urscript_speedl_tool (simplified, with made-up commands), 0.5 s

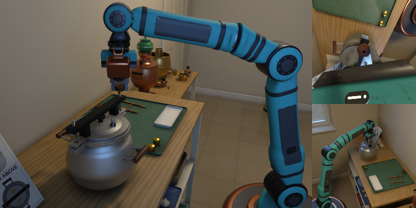R -110 313 811, 0 100 0, 99 0 11, 32. Camera 601, 2 42 91, 100 -4 0

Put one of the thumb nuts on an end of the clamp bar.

speedl(in_tool([-0.001, -0.001, 0.012, 0.00, 0.00, 0.00]), a=5)
rq_move(255)
